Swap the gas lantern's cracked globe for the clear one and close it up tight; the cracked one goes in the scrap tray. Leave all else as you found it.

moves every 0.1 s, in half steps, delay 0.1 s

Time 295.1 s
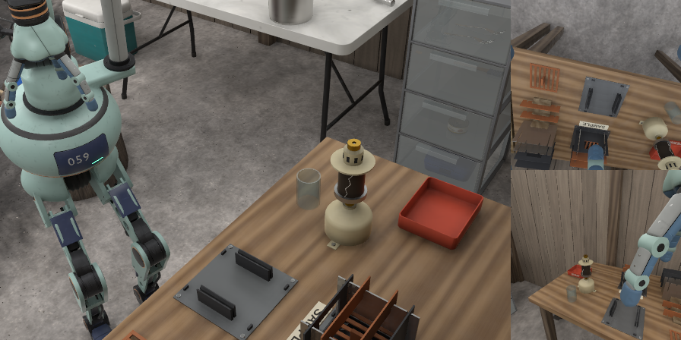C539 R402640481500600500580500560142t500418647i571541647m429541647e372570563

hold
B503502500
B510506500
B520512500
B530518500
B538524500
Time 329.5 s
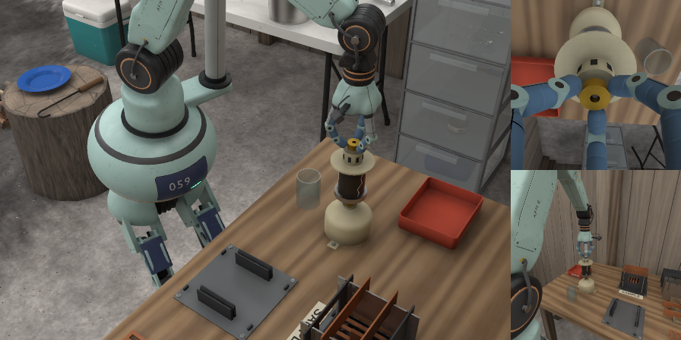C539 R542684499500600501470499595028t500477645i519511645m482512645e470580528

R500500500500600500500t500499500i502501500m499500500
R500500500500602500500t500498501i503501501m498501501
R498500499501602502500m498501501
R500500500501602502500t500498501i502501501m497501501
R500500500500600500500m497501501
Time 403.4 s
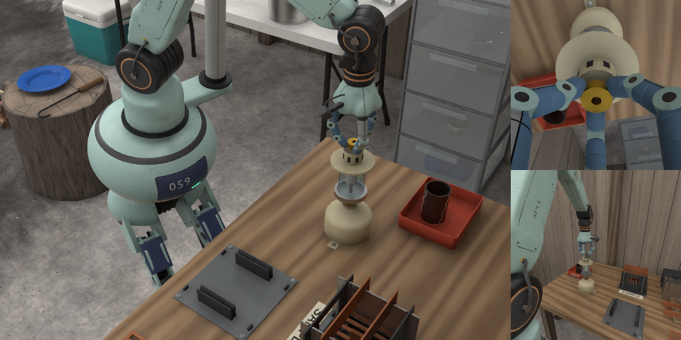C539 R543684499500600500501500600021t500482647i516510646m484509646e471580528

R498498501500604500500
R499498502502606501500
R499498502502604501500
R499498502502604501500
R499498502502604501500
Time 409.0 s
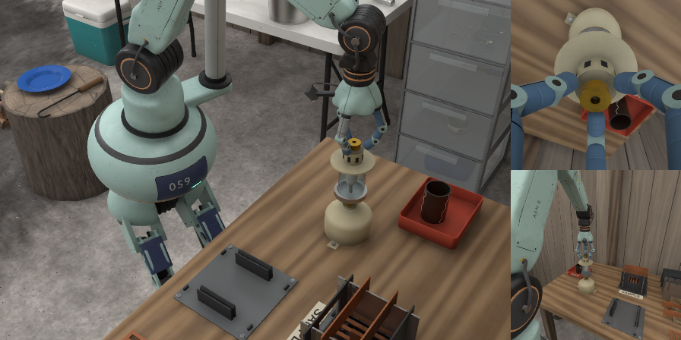C539 R543684499501600500544499590037t500473647i523513646m477513647e471580528

R500500500500398500500
R500500500500398500500
R500500500498398499500
R500500500499396498500
R500500500501402498500
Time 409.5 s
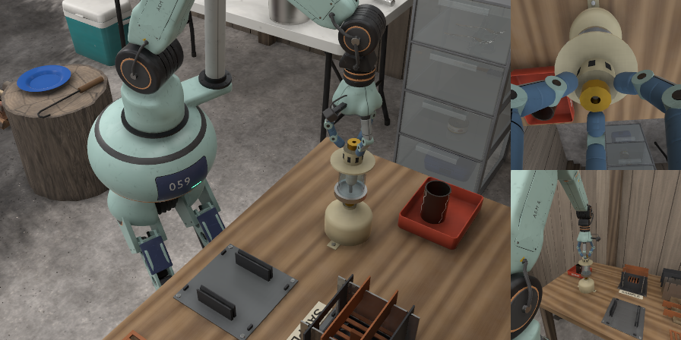C539 R543684499501600500450500587037t500473647i523513646m477513647e471580528

R500500500500422500500
R500502500500450500500
R500500500500476500500
hold
R500500500
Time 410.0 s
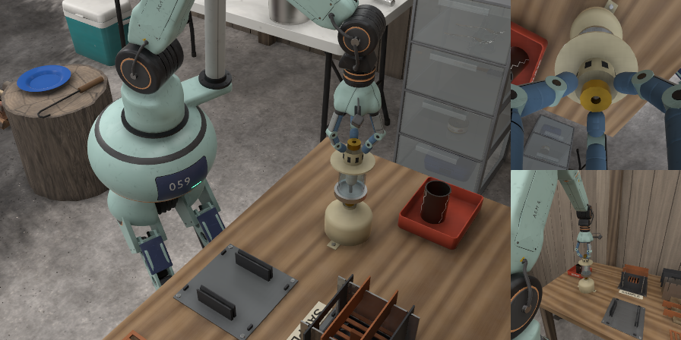C539 R543684499500600501419500559037t500473647i523513646m477513647e471580528

R500500500500500500500
hold
R500500500t500506500i495497500m505497500
R500502500500502500500i491495500m509495500
Rt500506500m506496500
R500500500500502500500t500506500i496497500m505497500
R500500500t500503498i497498498m503498498
R500500500500502500500t500507496i492495495m509495495
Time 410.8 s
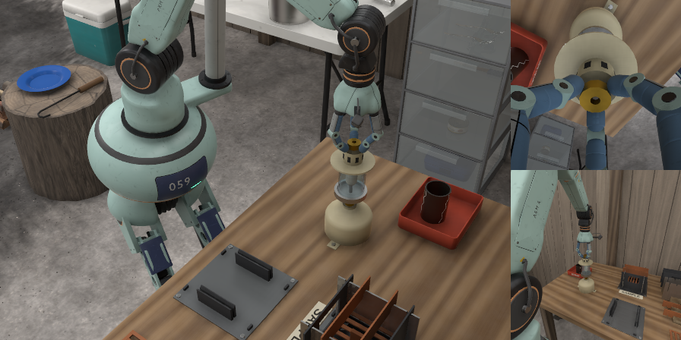C539 R542684499500600501420500560024t500480648i517510647m483510647e471580528

R500500500500506500500t500510494i486492492m513492492
R500500500500518500500
R500498500500536500500t500510496
R500498500500564500500
R500498500500590500500
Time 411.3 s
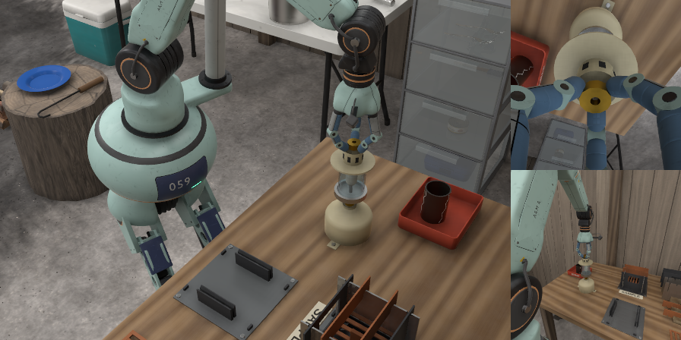C539 R542685499500600501434500575021t500481646i516509646m485510646e471580528

R500498500500600500500i486493493m512492493
R500498500500602500500t500512495i484491492m514491492
R500498500502602501500t500513494i483490491m516490491
R500498500502602501500t500514493i482490490m517489490
R500498500501604502500
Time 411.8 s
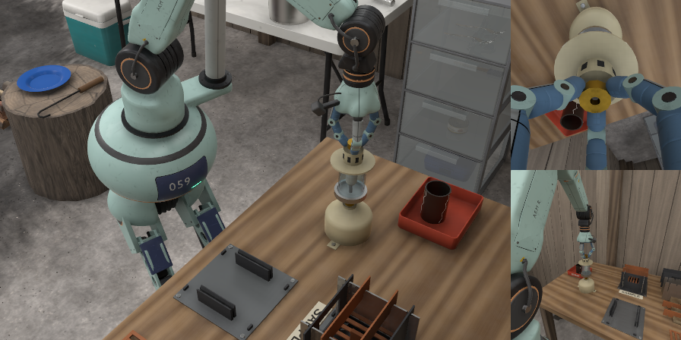C539 R543685499501600501523499597021t500481646i516509646m485510646e471580528

R500498500499604502500
R498498499500602500500
R498498499500602500500
R500498500502602501500
R499498502502602501500
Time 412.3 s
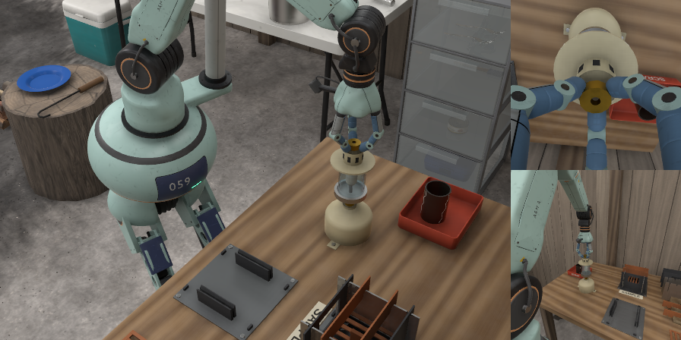C539 R543685499500600500594500535021t500481646i516510646m485510646e471580528

R498498501500602500500
R499498502500604500500
R499498502500604500500
R499498502502604501500
R499498502502602501500
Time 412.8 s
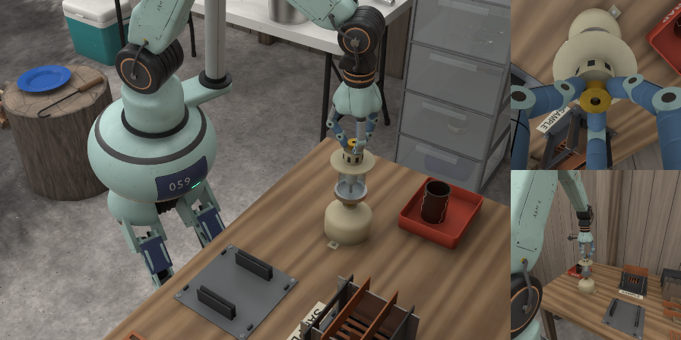C539 R543685499501600500581500442021t500481646i516510646m485510646e471580528

R499498502500602500500
R499498502500604500500
R499498502502602501500
R499498502502604501500m516488490
R499498502500604500500
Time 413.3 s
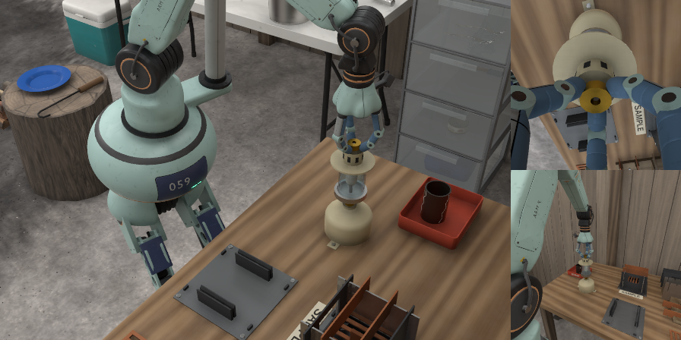C539 R542685499501600501497501400021t500481646i516510646m485510646e471580528

R499498502500602500500
R501498502502602501500
R501498502502602501500
R501498502500604500500
R501498502500604500500
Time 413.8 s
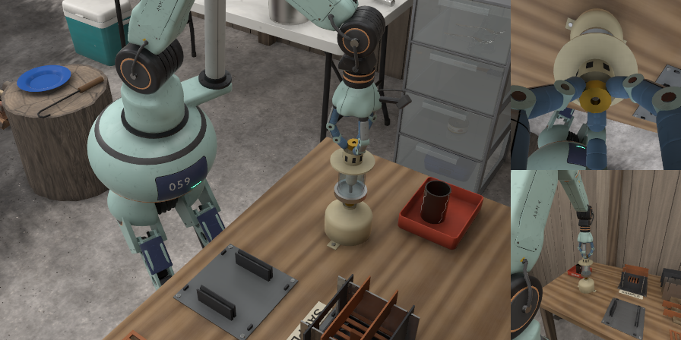C539 R542685499501600501422501438021t500481646i516509646m485510646e471580528

R502498501502598501500
R502498501502576501500
R502498501500550500500
R502498501500524500500i482491490m515487490
hold
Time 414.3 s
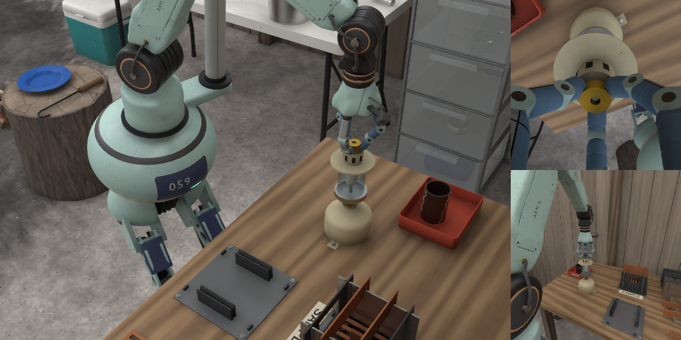C539 R542685499500600500401500513021t500481646i516509646m485510646e471580528

hold
hold
Rt500510496i486493493m512490493
R502498501500496500500t500504499i495498498m504497498
R502498501500482500500t500499500i501500500m499501500
R500498500501464498500t500497500i503501500m497502500
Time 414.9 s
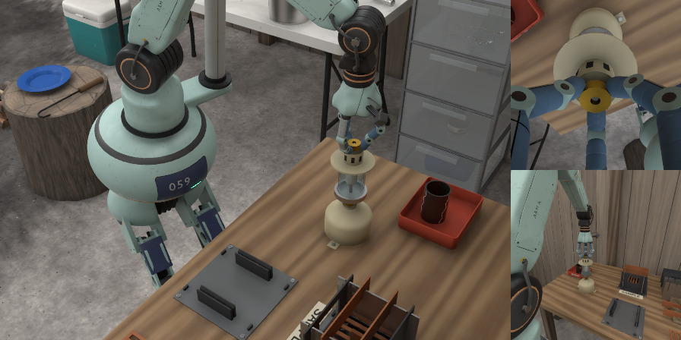C539 R543685499500600500400500508023t500480646i517511646m484510646e471580528

R500498500501434498500t500495500i504501500m496502500
R500500500500408500500t500494500i506502500m495503500
R500500500500396500500
R500500500500394500500i503501500m497501500
R500500500500396500500
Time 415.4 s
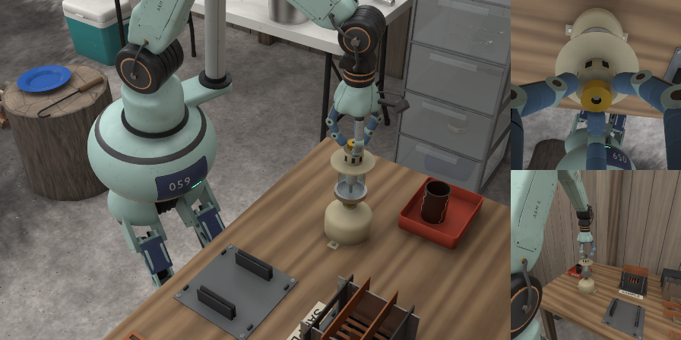C539 R543685499500600501420501440036t500474646i523513646m478513646e471580528

R500500500500396500500
R500500500501394498500
R500500500501396498500
R500500500498396499500
R500500500498394499500
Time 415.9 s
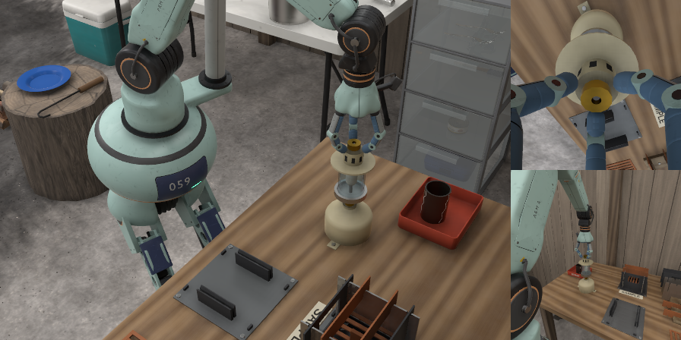C539 R543685499500600500516500401036t500473646i523513646m477513646e471580528

R500500500500394500500
R500500500500396500500
R500500500500396500500
R500500500500396500500
R500500500500394500500
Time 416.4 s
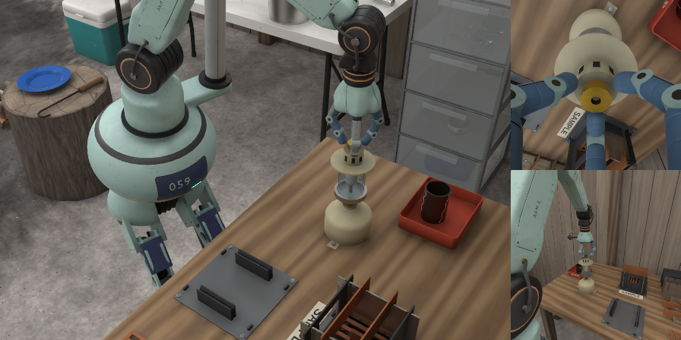C539 R543685499500600500587500451037t500473646i523513646m477513646e471580528

R500500500501396498500
R500500500501396498500
R500500500498396499500
R500500500498396499500
R500500500500400500500
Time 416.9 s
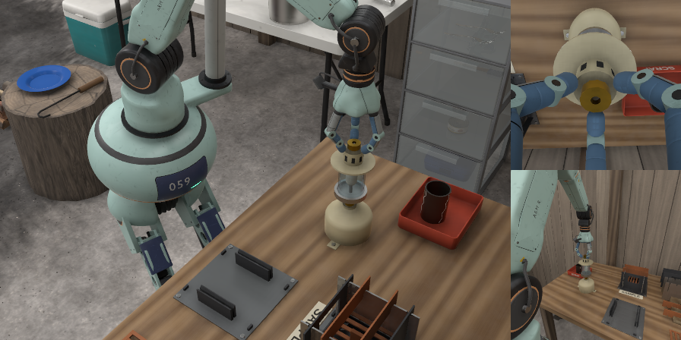C539 R543685499501600500589499545037t500473646i523513646m477513646e471580528

R500500500500422500500
R500500500500450500500
R500500500500476500500
hold
hold
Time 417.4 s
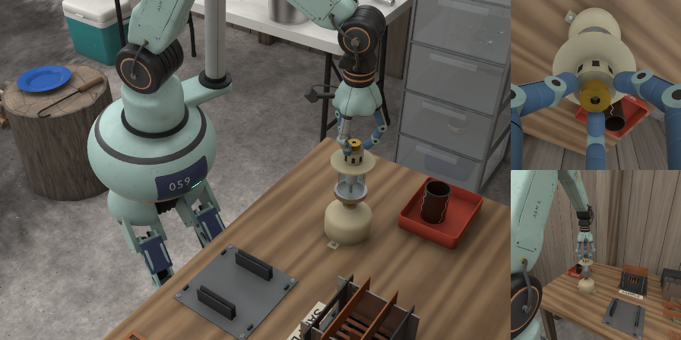C539 R543685499500600501555499584037t500473646i523513646m477513646e471580528

Rt500505500i495498500m505497500
Rt500503500i498499500m502499500
R500500500500502500500t500508497i489494496m510494496
Rt500504500i496498500m504498500
R500500500500504500500
R500500500500506500500t500502500i497499499m503498499
